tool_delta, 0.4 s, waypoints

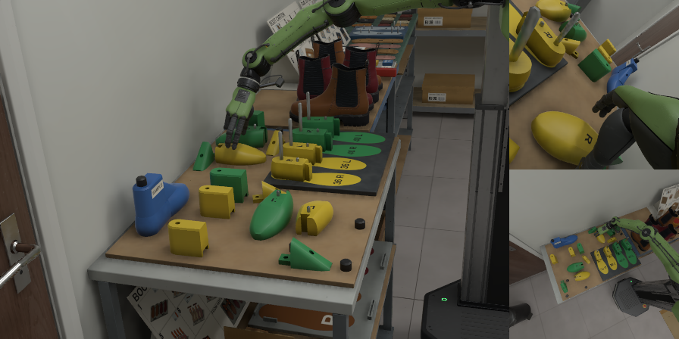R -92 662 1714, -25 97 8, -31 0 -95, 91, tips 15 -6 125, 24 100 126, 6 100 126, -10 40 66. Base. Camera 746, -3 41 91, 100 7 0

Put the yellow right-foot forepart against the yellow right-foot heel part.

R513500556500501499500t500500500m500500500r500500500 B500500500
